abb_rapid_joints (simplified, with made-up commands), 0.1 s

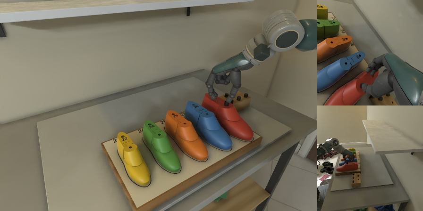R joints 119 88 -104 133 82 -69 33, 419 -257 933, -1 0 -100, 97 24 -1, 29, tips 16 24 125, 23 68 125, 6 68 125, -10 40 66, -22 39 59. Torso joints 558. Base. Camera 167 221 1226, 63 -56 -54, -67 -74 -1
MoveAbsJ [118.8,88.1,-103.6,132.8,81.7,-69.5,33.3], v10, fine, tool0;
g_MoveTo 28.9;
Set_thumb [15.6,23.9,125.0];
Set_index [23.4,67.6,125.1];
Set_middle [6.1,67.9,125.4];
Set_ring [-9.7,40.3,65.7];
Set_little [-21.7,39.0,59.3];
Set_torso [557.6];
Set_base [0.0,0.0,0.0];

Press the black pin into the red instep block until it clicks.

MoveAbsJ [118.4,88.5,-104.1,133.2,80.7,-68.5,33.5], v20, fine, tool0;
g_MoveTo 25.3;
Set_thumb [15.4,26.9,124.7];
Set_index [23.4,67.7,125.1];
Set_middle [6.1,68.2,125.4];
Set_ring [-9.8,40.4,64.8];
Set_little [-21.5,39.0,59.5];
Set_base [-0.1,0.0,0.0];
